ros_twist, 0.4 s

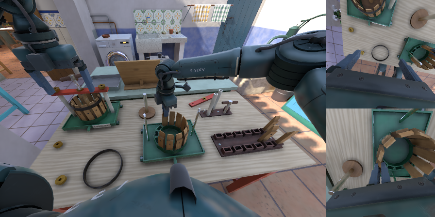R 470 43 145, 1 0 -100, -87 -50 -1, 6. L 369 337 319, -2 1 -100, 26 -96 -1, 110. Base. Head 7 43. Camera 112 10 510, 73 9 -68, 12 -99 0

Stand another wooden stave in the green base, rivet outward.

right_twist: {linear: {x: 0.000, y: 0.000, z: -0.010}, angular: {x: 0.00, y: 0.00, z: 0.00}}
right_gripper: {position: 0.000}
left_twist: {linear: {x: 0.000, y: 0.000, z: 0.000}, angular: {x: 0.00, y: 0.00, z: 0.00}}
left_gripper: {position: 0.110}
cmd_vel: {linear: {x: 0.000, y: 0.000}, angular: {z: 0.000}}
head: {pan: 0.00, tilt: 0.00}
